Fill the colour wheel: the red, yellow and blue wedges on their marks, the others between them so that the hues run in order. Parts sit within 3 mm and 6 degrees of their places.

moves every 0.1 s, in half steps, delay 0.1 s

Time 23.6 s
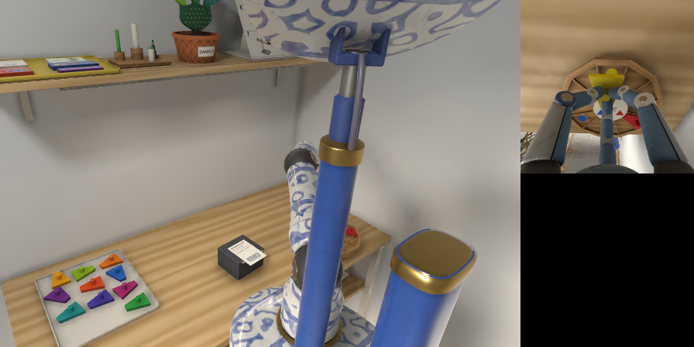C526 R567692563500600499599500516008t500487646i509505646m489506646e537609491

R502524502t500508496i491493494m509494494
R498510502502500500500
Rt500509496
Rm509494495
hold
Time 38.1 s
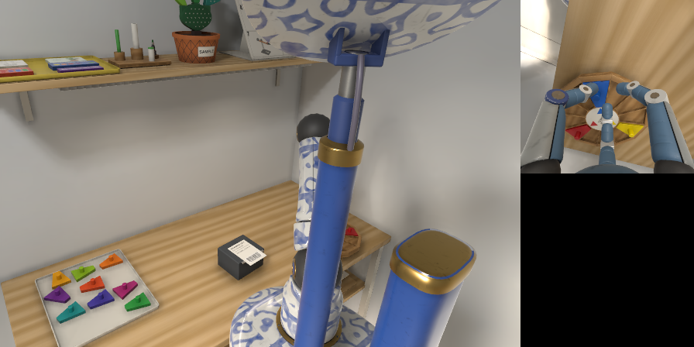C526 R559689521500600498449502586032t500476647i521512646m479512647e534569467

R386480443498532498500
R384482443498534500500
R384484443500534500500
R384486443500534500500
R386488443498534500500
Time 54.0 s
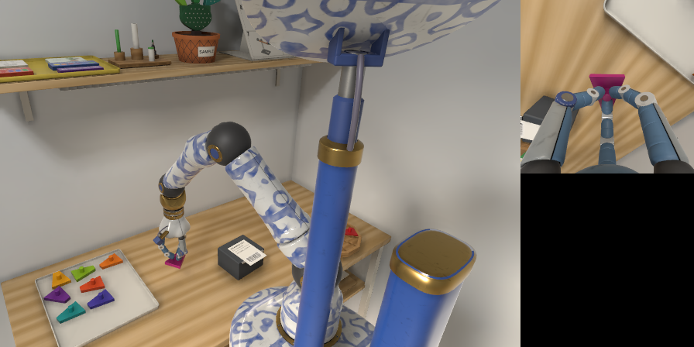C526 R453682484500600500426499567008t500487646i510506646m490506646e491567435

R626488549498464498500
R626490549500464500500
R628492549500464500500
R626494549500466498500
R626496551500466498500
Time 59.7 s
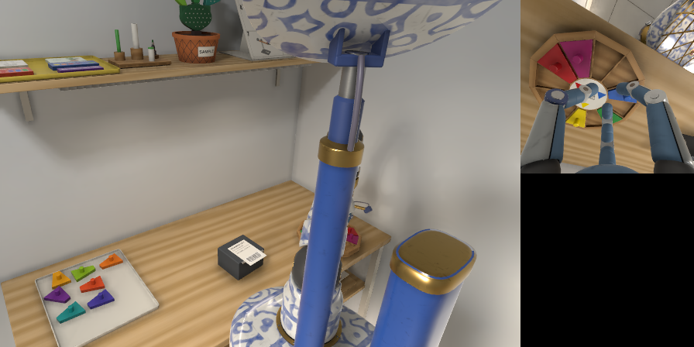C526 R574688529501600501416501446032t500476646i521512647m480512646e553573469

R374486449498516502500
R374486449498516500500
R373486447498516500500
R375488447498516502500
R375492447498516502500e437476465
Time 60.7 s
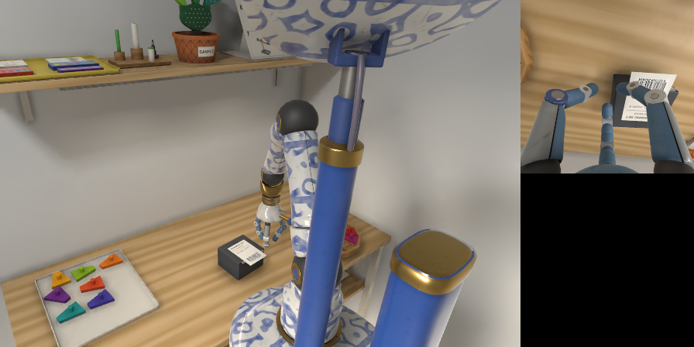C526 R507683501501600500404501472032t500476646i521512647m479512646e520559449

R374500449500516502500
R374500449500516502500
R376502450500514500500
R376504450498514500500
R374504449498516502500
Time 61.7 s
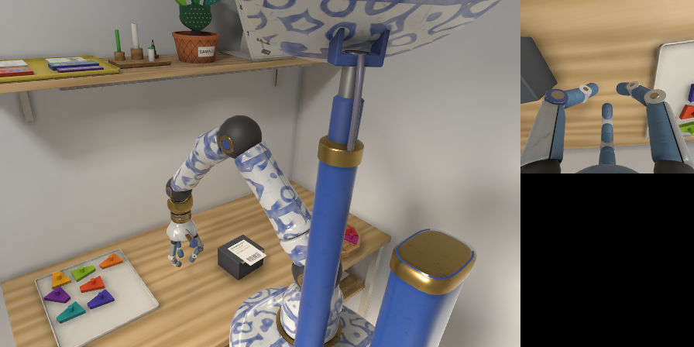C526 R442685476501600500400501499032t500476646i521512647m479512646e487570436

R374514449500514502500
R374514449500514500500
R376516450502516502500
R378518450502516502500
R390524456500514502500
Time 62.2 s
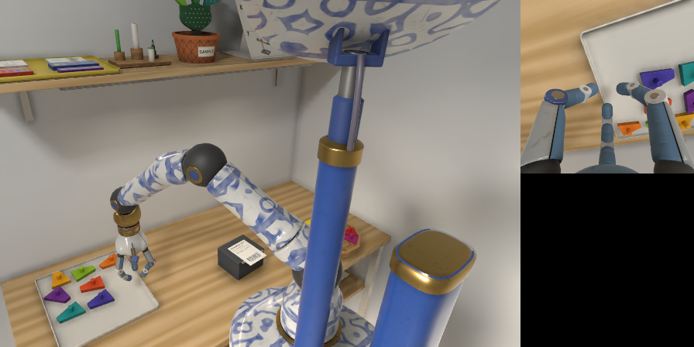C526 R409689462501600500401501514032t500476646i521512647m479512646e469588429

R406530465500510502500
R439530478500508502500
R467524491
R488512500
hold
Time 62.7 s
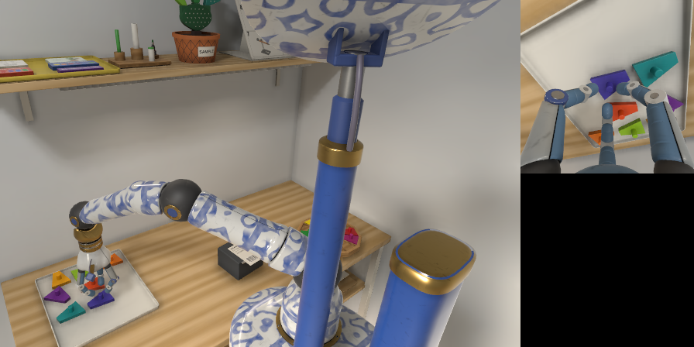C526 R391696454501600500402501521032t500476646i521512647m479512646e461604428

hold
hold
hold
hold
hold
R502510500t500504500i496497500m504498500
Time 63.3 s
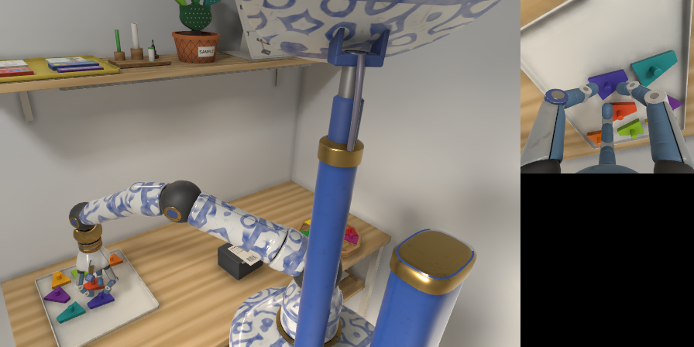C526 R391696455500600500402501521032t500476646i521512647m479512646e461603428

R502522500
R500528500t500504500i496497500m504498500
R500524500t500504500i495498500m504498500
R500514500t500504500i495498500m504498500
Rt500504500i495498500m504497500
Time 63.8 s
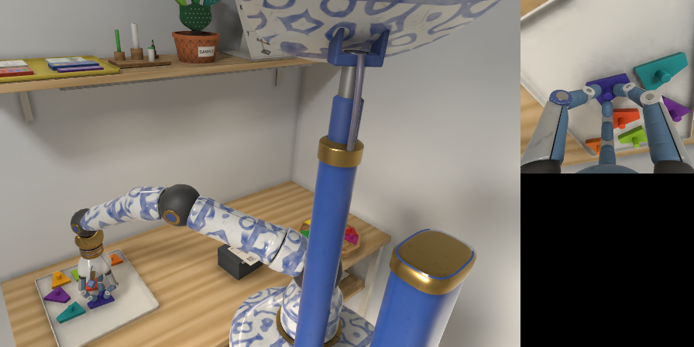C526 R391702455501600500402501521017t500483646i514508647m485509647e460606429

Rt500504500i495497500m504497500
Rt500504500i495497500m504497500
Rt500504500i495497500m504498500
R502498500500502500500t500502499i496498498m503498498
R502494500t500506496i491494493m509495494
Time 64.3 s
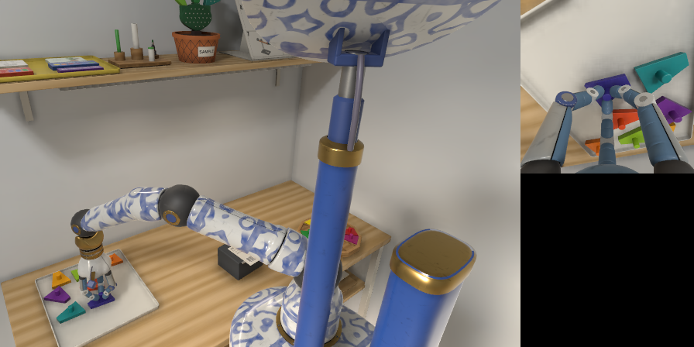C526 R391702455500600500402501521011t500486647i511506648m488507647e460606429

R500484500t500511493i485491489m515492490
R502464500t500512493i484491489m516491490
R508448501500502500500t500512494m515492491
R531442511500510500500i485491491
R557446521500518500500e534424491
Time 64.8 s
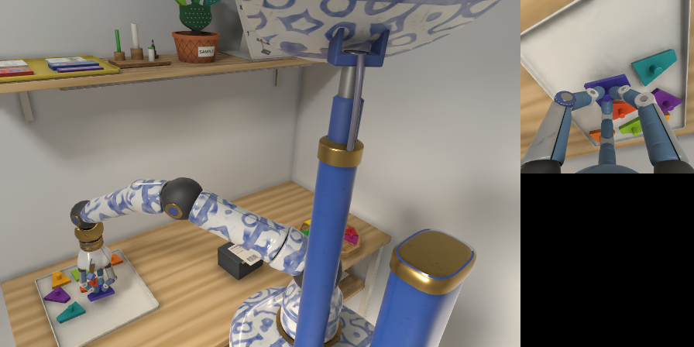C526 R394692455500600500403500525008t500487645i510506646m489506646e463598428

R586458532500528500500
R609470540500536500500
R622478546500542498500
R626480547500542498500
R628484549500542498500
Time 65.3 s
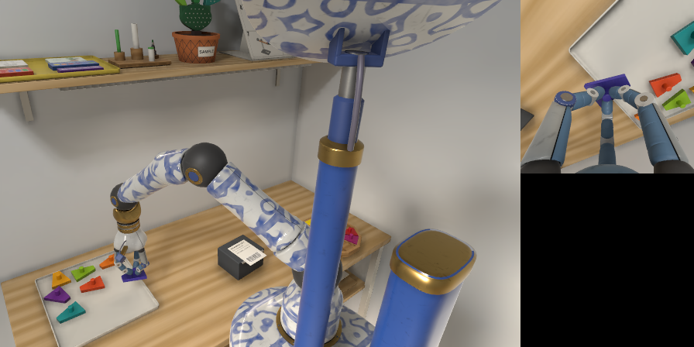C526 R425684467499600500418499557008t500487645i510506646m489506646e478576428

R628486549498542498500
R626488549498544498500
R626488547500544498500
R626490547500542498500
R626492549500542498500e543474511
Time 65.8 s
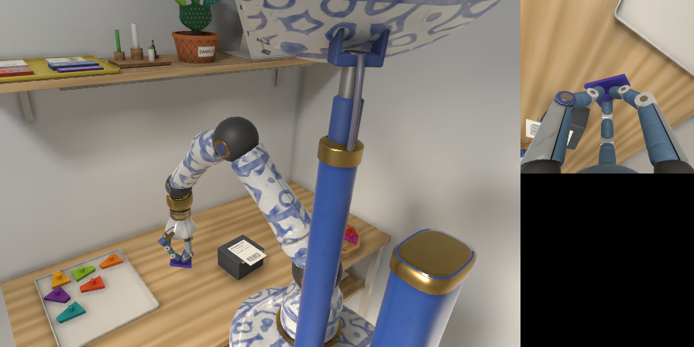C526 R456681478499600500443499582008t500487645i510506646m489506646e494563431

R626494549498542498500
R626496547498542498500
R624498548500542498500
R624498548500542498500
R624500548500542498500
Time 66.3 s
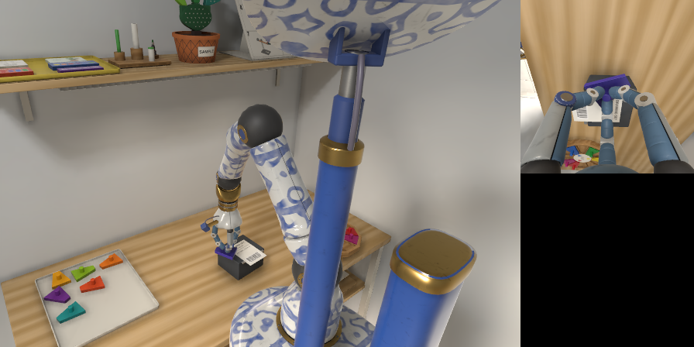C526 R489680491499600500479500598008t500487645i510506646m489506646e505559437

R624502548500542498500
R624504548500542498500
R626506549500542498500
R624508546500542498500
R624508546500542498500e520522550
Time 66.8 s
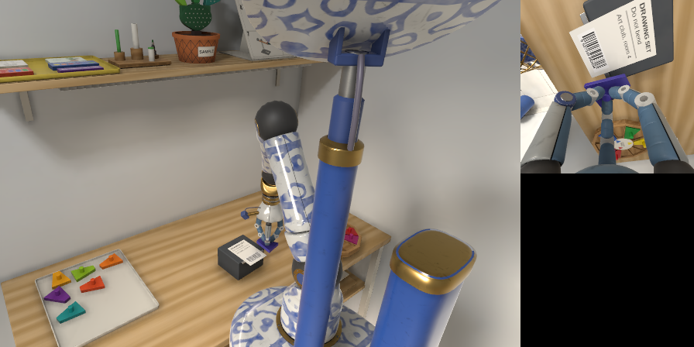C526 R523681503499600500518501598008t500487645i510506646m489506646e514560448

R624510548500542498500
R624512548500542498500
R624514546500542498500
R624514546502542498500m514491491
R624516548502540498500
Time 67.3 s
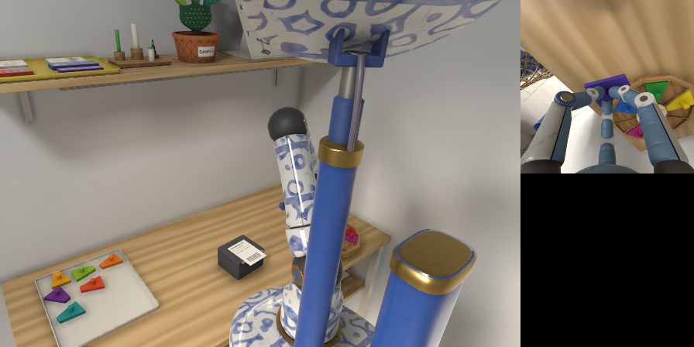C526 R556685516500600499554501584008t500487645i510506646m489506646e523569464

R624518546502540500500
R611520542500538500500
R590522535500532498500
R557532523502520498500
R531540511502510498500
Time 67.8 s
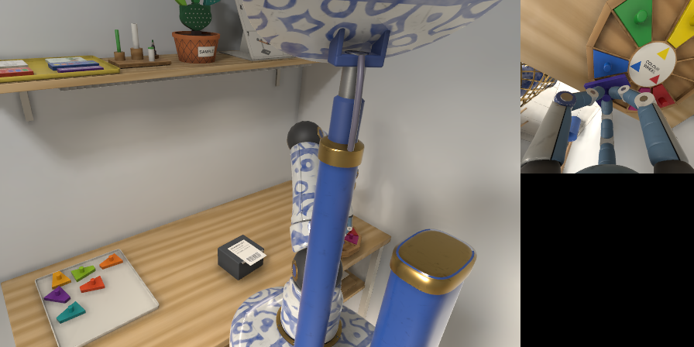C526 R583692526499600499577501564008t500487645i510506646m489506646e536582478

R512534504
R502522502
R498512500
hold
hold
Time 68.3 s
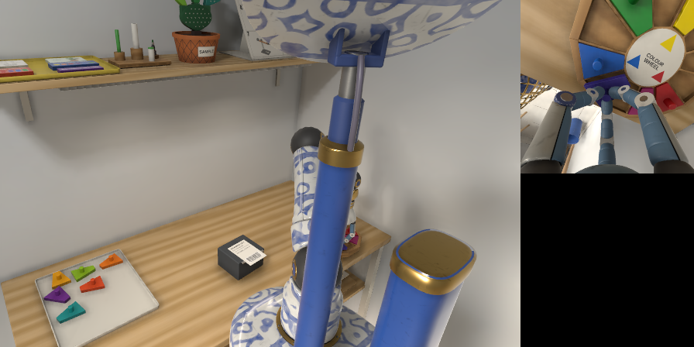C526 R584696526500600500578500563008t500487645i510506646m489506646e537586480

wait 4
R498500500
R496502501500498500500
hold
R500502500
R500504500
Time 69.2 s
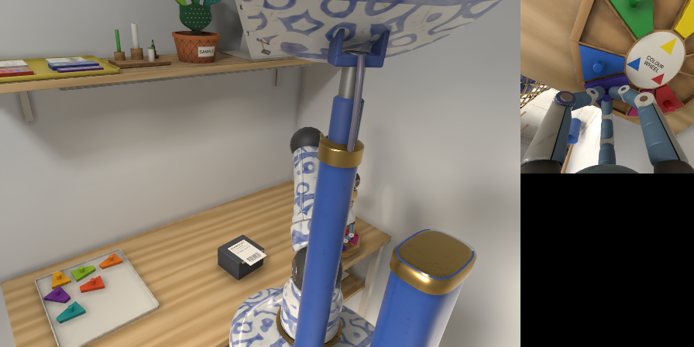C526 R583697526500600500577500564008t500487645i510506646m489506646e537586480

R500508500
R500510500
R500510500
R500508500
hold
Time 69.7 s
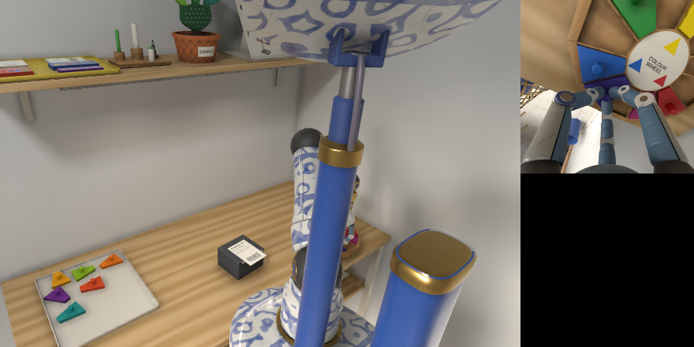C526 R583699526500600500577500564008t500487645i510506646m489506646e537587481

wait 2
R500502500t500506497i493495496m507495496
Rt500501500i499500500m501500500
Rt500499500i501500500m499500500
Rt500498500i501501500m499501500
Rt500498499i502501499m498501499
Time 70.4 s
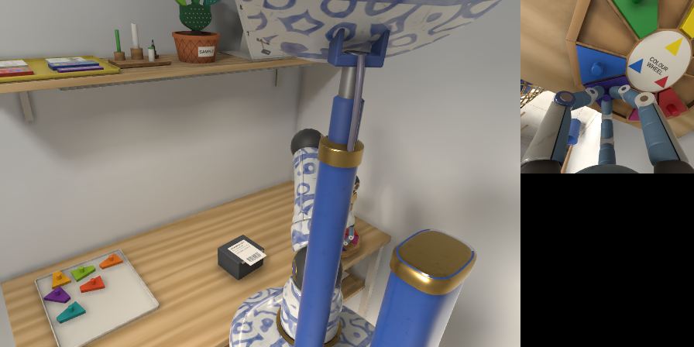C526 R584700526500600500577500564012t500485646i511507646m487507646e537587481

Rt500497500i502501500m498501500
R498492500t500491500i510506500m492505500
R498482500t500493501e490492496
R496468497i507504500e489484490
R490460496t500498501m497502501e486476484
R465464490e473470477
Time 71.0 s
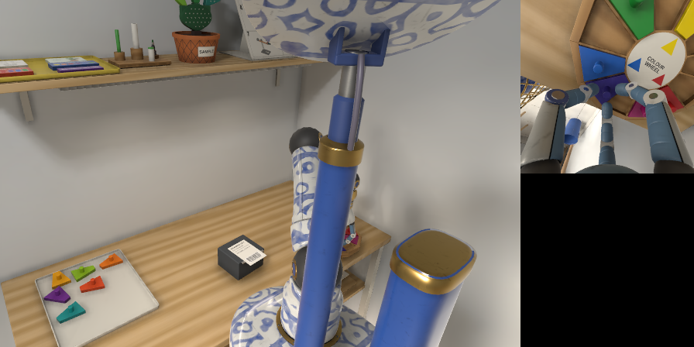C526 R583695526500600500577500564030t500477646i520512646m480511646e535584479

R434474481502500502500t500499500e458464471
R403478472
R382478465
R373480461500502502500
R371482461501502504500
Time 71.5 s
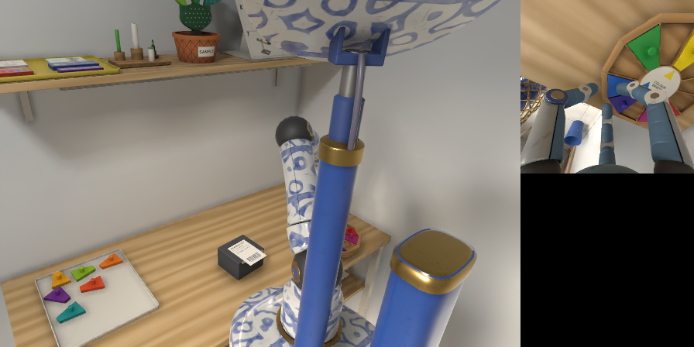C526 R560688520499600501577500564032t500476647i521512646m479512647e520572467

R370484463
R368484463499500504500
R368486463499502504500
R371488461501502504500
R371492461e453490442
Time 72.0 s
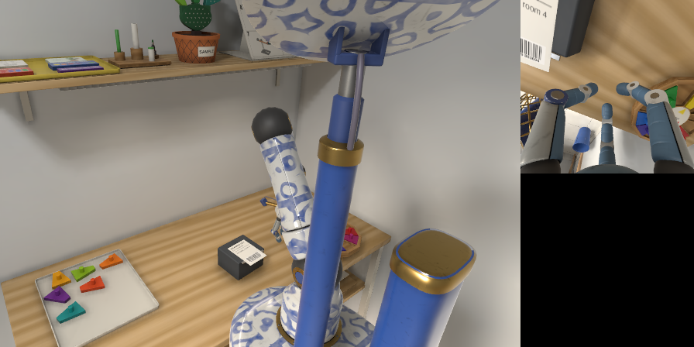C526 R521684509496600503578501562032t500476647i521512646m479512647e507565450

R370492463501500504500e452496444
R368494463e456498448
R370496463501502504500e459500453
R370498463
R370498463
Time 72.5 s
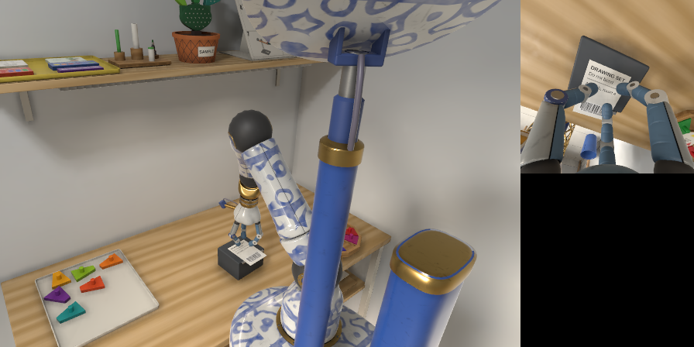C526 R489683500494600505579502561032t500476647i521512646m479512647e494565436

R373500461501500504500
R370502463
R370504463501502504500
R368506463501502504500
R370508463503502505500
